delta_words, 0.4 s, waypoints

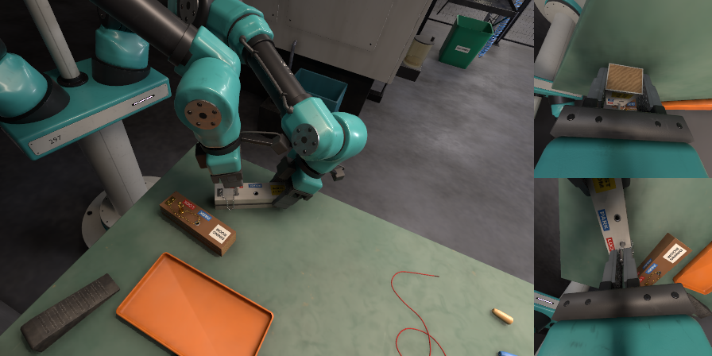R -23 419 349, 19 98 3, 11 1 -99, 7. L 82 484 371, -44 90 -4, 11 1 -99, 45. Camera 508, 8 76 65, 99 -11 0

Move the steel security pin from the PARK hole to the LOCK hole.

R down 11 close 7 L down 4 tipaway 0 close 10
